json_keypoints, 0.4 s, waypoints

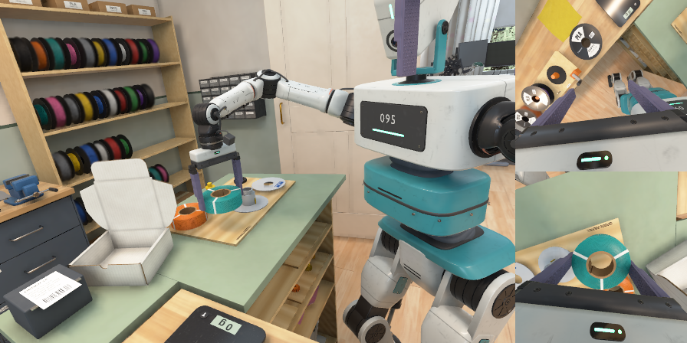R 517 -280 966, 0 0 -100, 96 29 0, 123. L 327 295 1307, 0 0 -100, 0 -100 0, 128. Base. Camera 649 545 1330, -28 -90 -33, -93 34 -12
{"right": {"points": [517.1, -280.0, 1086.5, 448.2, -301.0, 966.6, 585.6, -259.5, 966.3]}, "left": {"points": [327.1, 295.1, 1427.1, 327.0, 221.1, 1307.1, 327.0, 369.1, 1307.1]}, "base": [0.0, 0.0, 0.000]}

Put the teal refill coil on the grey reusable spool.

{"right": {"points": [482.0, -315.3, 1097.4, 415.3, -297.3, 977.3, 548.9, -333.7, 977.5]}, "left": {"points": [326.7, 294.9, 1427.2, 326.7, 220.9, 1307.2, 326.7, 368.9, 1307.2]}, "base": [-0.3, 0.0, 0.000]}
